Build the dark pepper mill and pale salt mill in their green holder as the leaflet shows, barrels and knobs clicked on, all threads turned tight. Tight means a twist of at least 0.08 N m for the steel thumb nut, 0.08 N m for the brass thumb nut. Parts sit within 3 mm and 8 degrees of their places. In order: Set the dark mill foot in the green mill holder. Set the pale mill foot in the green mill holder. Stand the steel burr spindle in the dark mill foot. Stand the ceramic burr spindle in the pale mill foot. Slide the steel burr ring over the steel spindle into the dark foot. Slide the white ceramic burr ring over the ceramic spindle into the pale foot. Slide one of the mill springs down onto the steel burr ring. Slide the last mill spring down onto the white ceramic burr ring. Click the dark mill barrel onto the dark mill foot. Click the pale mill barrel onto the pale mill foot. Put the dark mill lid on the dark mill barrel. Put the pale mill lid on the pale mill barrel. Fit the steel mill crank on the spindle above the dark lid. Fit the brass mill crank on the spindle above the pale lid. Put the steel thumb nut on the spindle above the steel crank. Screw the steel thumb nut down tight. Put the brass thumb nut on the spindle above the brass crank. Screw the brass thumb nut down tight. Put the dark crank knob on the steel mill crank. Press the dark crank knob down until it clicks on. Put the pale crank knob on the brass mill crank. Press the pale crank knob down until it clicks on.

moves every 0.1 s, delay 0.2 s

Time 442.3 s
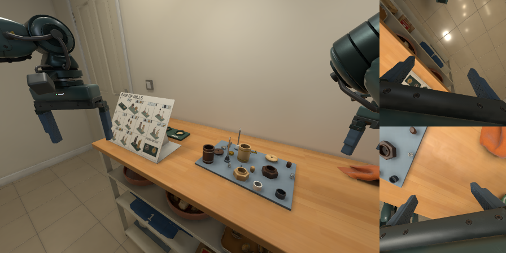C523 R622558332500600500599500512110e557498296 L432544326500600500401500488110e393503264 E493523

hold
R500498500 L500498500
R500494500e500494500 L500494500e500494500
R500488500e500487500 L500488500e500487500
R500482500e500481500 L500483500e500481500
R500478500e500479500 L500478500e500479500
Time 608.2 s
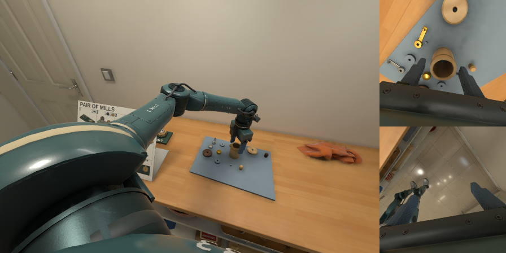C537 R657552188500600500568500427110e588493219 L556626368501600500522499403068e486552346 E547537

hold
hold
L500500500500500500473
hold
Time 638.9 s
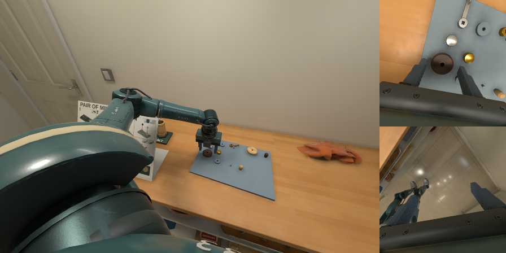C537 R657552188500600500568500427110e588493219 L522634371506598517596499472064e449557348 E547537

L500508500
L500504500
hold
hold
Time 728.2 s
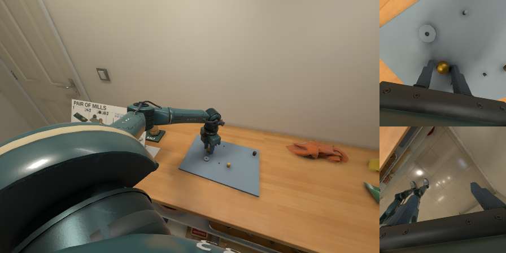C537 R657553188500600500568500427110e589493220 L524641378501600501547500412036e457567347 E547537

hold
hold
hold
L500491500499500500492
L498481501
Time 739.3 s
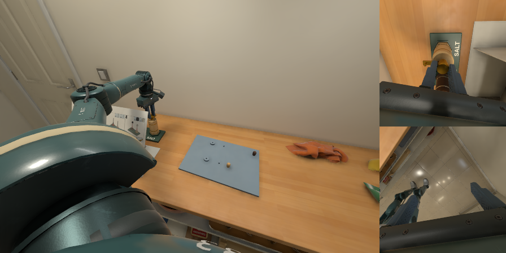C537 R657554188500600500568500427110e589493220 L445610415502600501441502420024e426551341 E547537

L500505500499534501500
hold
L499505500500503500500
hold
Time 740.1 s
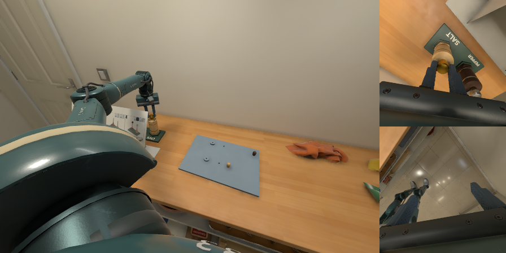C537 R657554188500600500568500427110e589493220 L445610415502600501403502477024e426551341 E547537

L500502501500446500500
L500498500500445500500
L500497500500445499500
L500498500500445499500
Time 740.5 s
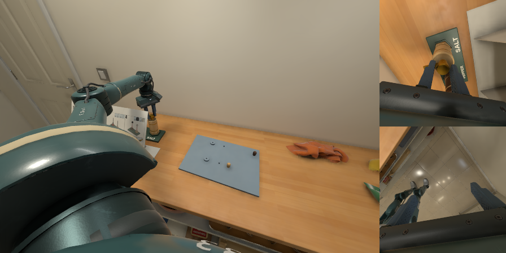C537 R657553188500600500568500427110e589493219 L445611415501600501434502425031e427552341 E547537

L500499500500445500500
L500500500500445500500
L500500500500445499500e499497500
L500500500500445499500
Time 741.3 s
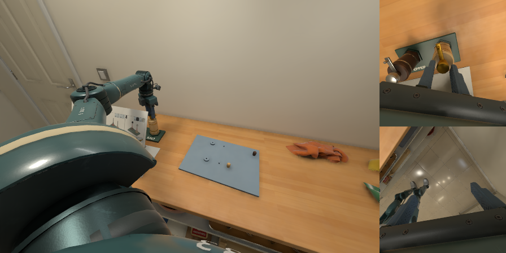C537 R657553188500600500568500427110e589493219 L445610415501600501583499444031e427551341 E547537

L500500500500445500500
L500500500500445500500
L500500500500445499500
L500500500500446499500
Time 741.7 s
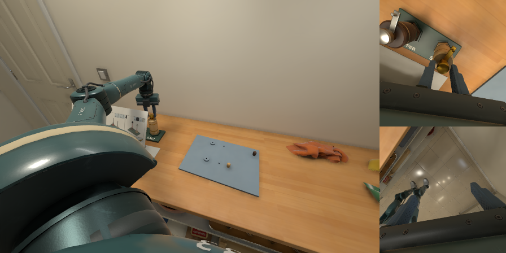C537 R657553188500600500568500427110e589493220 L445610415501600501599498511031e426551341 E547537

L500500500499446500500
L500500500499445500500
L500500500500445499500
L500500500500445500500
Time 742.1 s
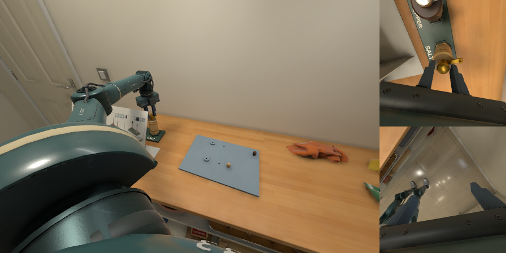C537 R657553188500600500568500427110e589493220 L445610415501600501562499579031e427552341 E547537

L500500500500445500500
L500500500500445500500e500496501
L499500500500445499500
L500500500500452499486
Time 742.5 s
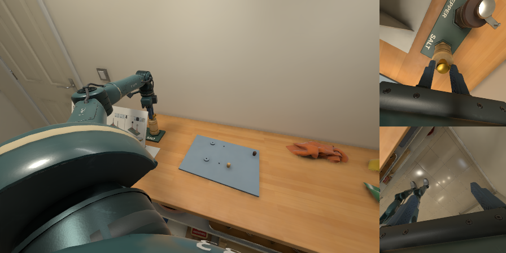C537 R657554188500600500568500427110e589493220 L445610415501600501486499599031e427552341 E547537

L500501500500489500500
L500502500500530501500
L500503500500551501500
L500503500500555500500
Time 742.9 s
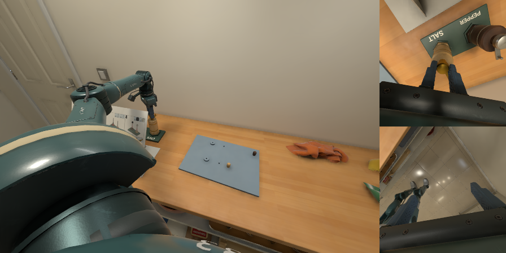C537 R657553188500600500568500427110e589493220 L445610415501600501450500587024e427551341 E547537

L500504500500556500492
L500505500500555501500
L500505500500555501500
L500505500500555501500
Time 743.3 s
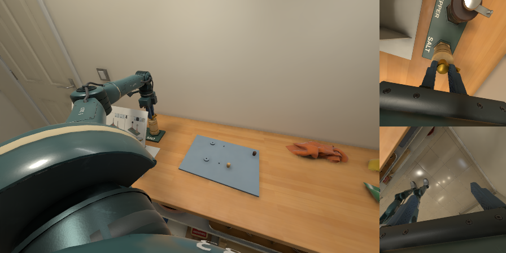C537 R657554188500600500568500427110e589493220 L445610415502600501527498596024e426551341 E547537

L500505500500556501500
L499505501500556501500
L499505501500555501500
L500505500500555501500
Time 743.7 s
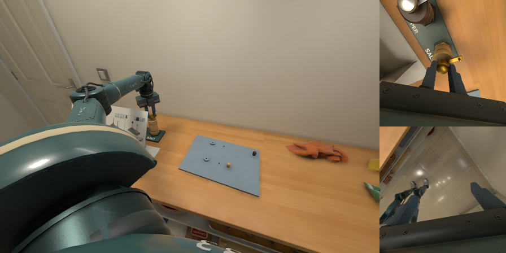C537 R657554188500600500568500427110e589493220 L445610415502600502588498548024e426551341 E547537

L500505500499555501500
L499505500499556501500
L500505500500556501500
L500505500500555501500
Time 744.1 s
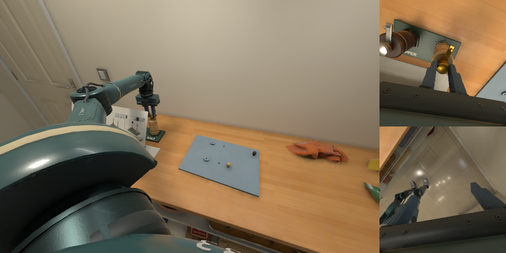C537 R657554188500600500568500427110e589493220 L445610415502600501596499471024e427552341 E547537

L499505500500555501500
L499505500499556501500
L500505500499555501500
L500505500500555501500
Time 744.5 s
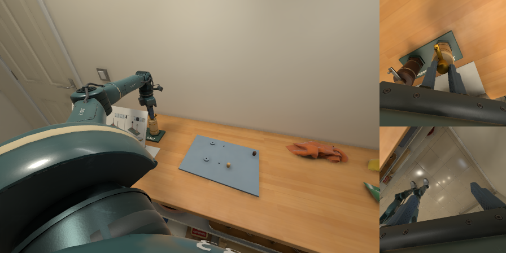C537 R657554188500600500568500427110e589493220 L445610415502600501546500411024e426552341 E547537

L500505500500556500500
L499505500499556500500
L500505501499555501500e502497500
L500505500500555501500
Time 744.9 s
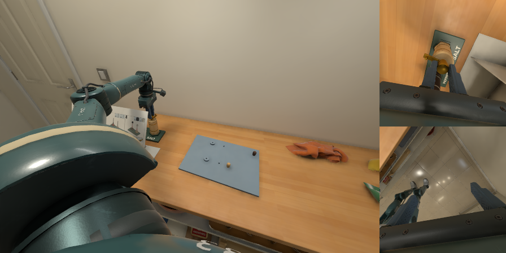C537 R657554188500600500568500427110e589493220 L445610415502600501468502405024e426552341 E547537

L500505500500555501500
L499505500500552501500
L499505501499534501500
hold
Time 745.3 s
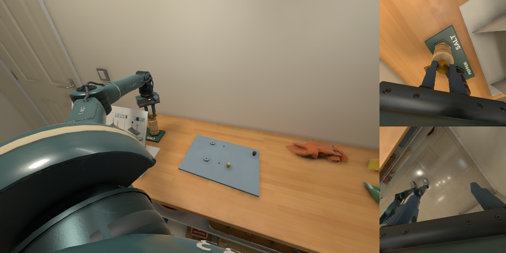C537 R657553188500600500568500427110e589493220 L445610415502600501406502465024e426551341 E547537

hold
L500505500
L500505500500500500500
hold
hold
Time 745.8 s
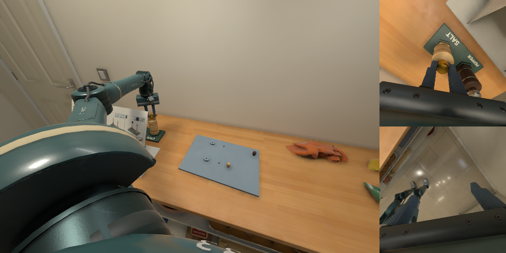C537 R657553188500600500568500427110e589493220 L445610415501600501403502475024e427551342 E547537

L500504500500478500510
L500503500500456500507
L500500501500446499500
L500497500500446499500
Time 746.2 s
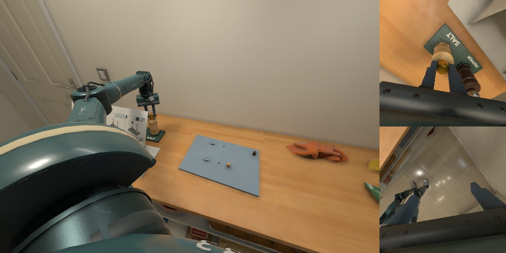C537 R657553188500600500568500427110e589493220 L445610415501600501406501465029e427551341 E547537

L500498500500445499500
L500499500500445500500
L500499500500445500500
L500499500500446499500
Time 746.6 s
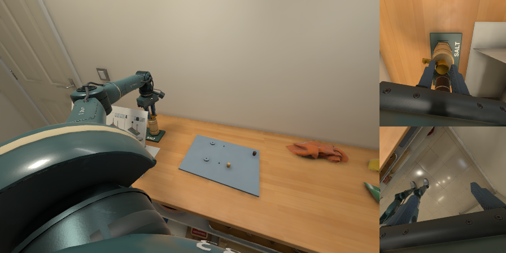C537 R657553188500600500568500427110e589493220 L445610415502600501460502409031e427551341 E547537

L500500500500445499500
L500500500500445499500
L500500500500445500500
L500500500500446500500
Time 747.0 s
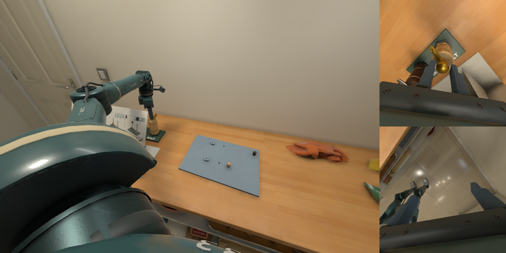C537 R657553188500600500568500427110e589493220 L445610415502600501537500407031e427551341 E547537

L500500500500446499500
L500500500500445499500
L500500500500445499500
L500500500500446500500
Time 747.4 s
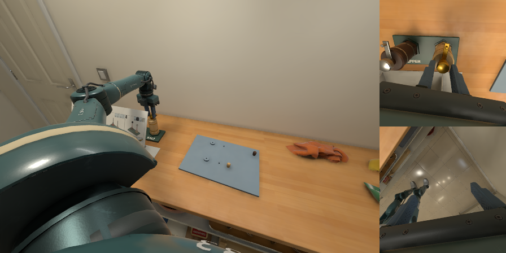C537 R657553188500600500568500427110e589493219 L445610415502600501592499462031e426551341 E547537

L500500500500446500500
L500500500500445499500e500497502
L500501500500445499500
L500500500500445499500
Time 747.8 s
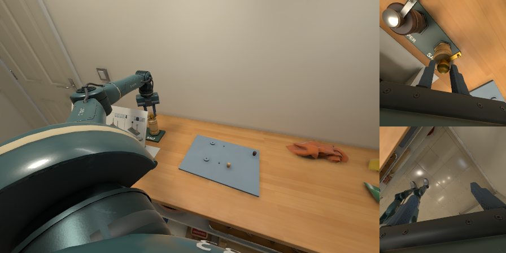C537 R657553188500600500568500427110e589493219 L445610415501600501592498539031e426552341 E547537

L500500500499445500500
L500500500499445500500
L500500500500446500500
L500500500500446500500
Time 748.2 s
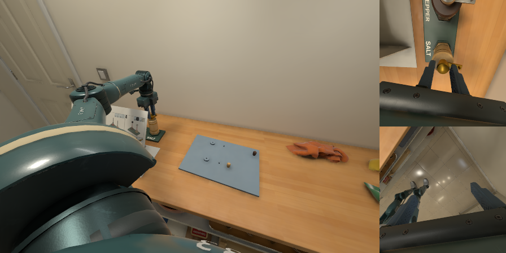C537 R657553188500600500568500427110e589493219 L445610415501600501526499597031e427551341 E547537

L500500500500445499500
L500501500500452499486
L500501500500489500500
L500501500500530500500
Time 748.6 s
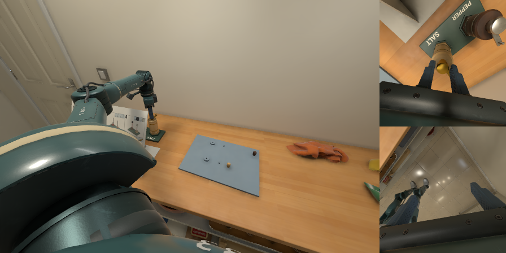C537 R657553188500600500568500427110e589493219 L445610415501600501458500591031e427551341 E547537

L500502500500551500500
L500503500500555501500
L500504500500555501492
L500504500500555501500
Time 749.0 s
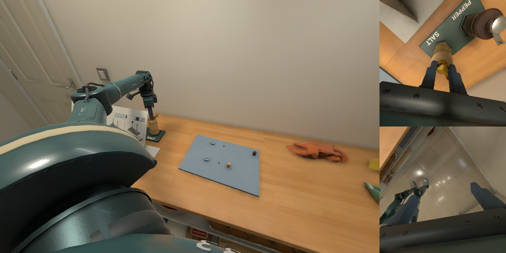C537 R657553188500600500568500427110e589493220 L445610415502600501478499598024e427551341 E547537

L500504500500555500500
L500504500500555501500
L500504500500555501500
L500504500500555501500
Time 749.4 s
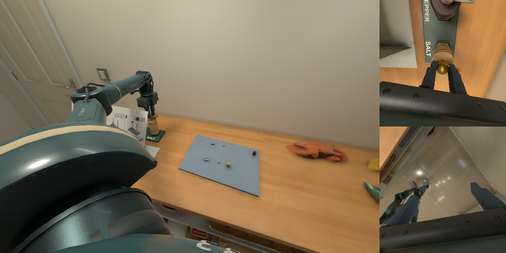C537 R657553188500600500568500427110e589493220 L445610415502600501563498578024e426552341 E547537

L499504500500555501500
L499504500500555501500e500498501
L499504500500555501500e500497501
L500504500500555501500
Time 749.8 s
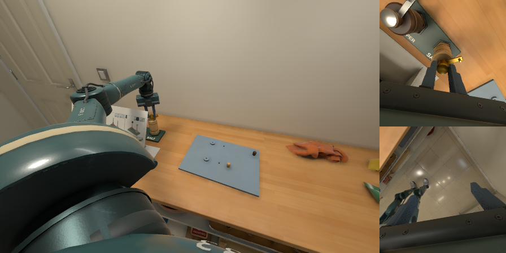C537 R657553188500600500568500427110e589493220 L445610415502600501598498519024e426552341 E547537

L500504500500555501500
L499504501500555501500
L499504501500555501500
L499504500500555501500
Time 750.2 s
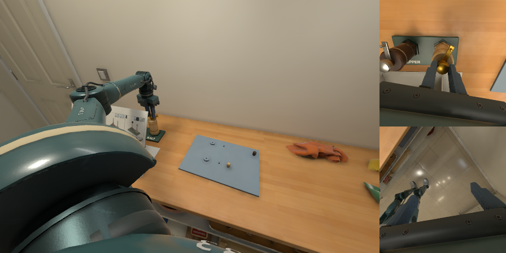C537 R657554188500600500568500427110e589493220 L445610415502600501582499443024e426551341 E547537

L499504500500555501500
L499504501500555501500
L499504501500555501500
L500504500500555501500
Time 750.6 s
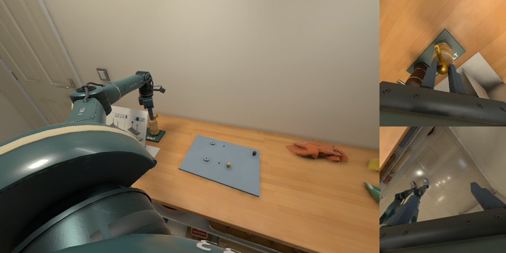C537 R657553188500600500568500427110e589493220 L445610415502600501516501401024e426551341 E547537

L500504500500555501500
L499504500500555501500
L499504501500555501500
L499504501500552501500
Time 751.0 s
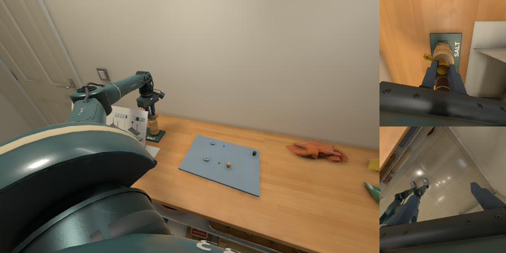C537 R657553188500600500568500427110e589493220 L445610415502600501441502419024e426551341 E547537

L500504500500533501500
L500504500
L499504501499502500500
hold
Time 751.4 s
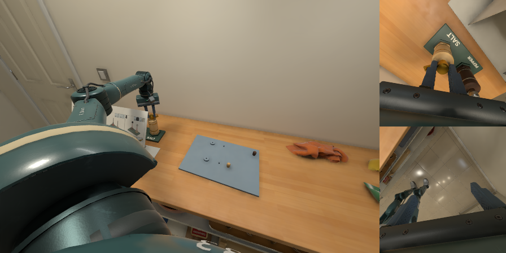C537 R657553188500600500568500427110e589493220 L445610415502600501403502474024e426552341 E547537

L500504500
L500504500500500501500
hold
L499504500500496500510
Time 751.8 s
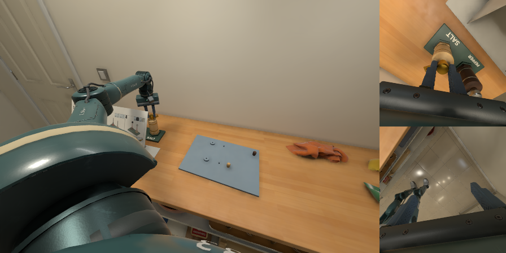C537 R657553188500600500568500427110e589493220 L445610415502600501403502476024e427552341 E547537

L499503500500477500507
L500502500500457500500
L500498500500447500500
L500497500500445499500
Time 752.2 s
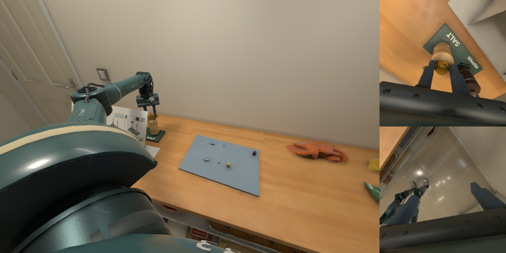C537 R657553188500600500568500427110e589493219 L445611414502600501407502464033e427552341 E547537

L500498500500445499500
L500499500500445500500e500496501
L500499500500445500500
L501499500500445499500
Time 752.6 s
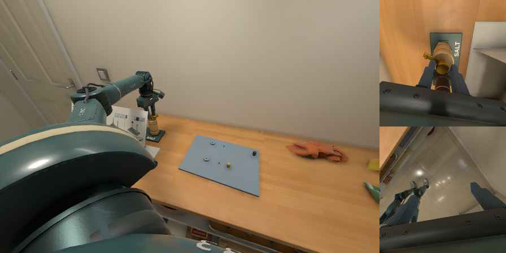C537 R657553188500600500568500427110e589493220 L445610415502600501460502409031e427552341 E547537

L500500500500445499500
L500500500500446499500
L500500500500445500500
L500500500500445500500
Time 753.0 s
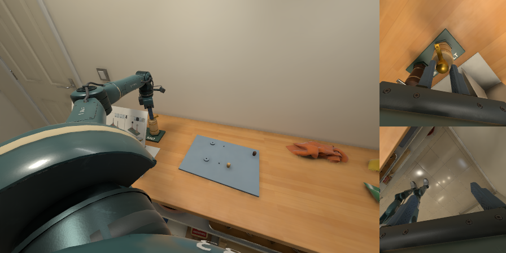C537 R657554188500600500568500427110e589493220 L445610415502600501538500407031e427551341 E547537

L500500500500445500500
L500500500500446499500
L500500500500445499500
L500500500500445499500
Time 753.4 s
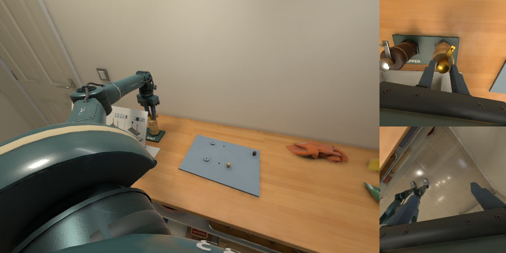C537 R657554188500600500568500427110e589493220 L445610415501600501593499462031e426551341 E547537

L500500500500445500500
L500500500500445500500
L500500500500445499500
L500500500500446499500
